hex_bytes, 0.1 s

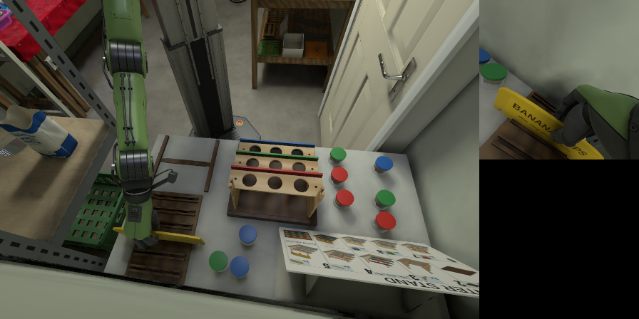R -276 648 162, -5 100 0, -12 -1 -99, 14, tips 15 32 125, 23 61 125, 6 61 125, -10 40 66. Base. Camera 741, -5 85 52, 100 6 0

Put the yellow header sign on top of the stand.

800800800800800800F167FF8288008007EC8068007E5806800800800800800800
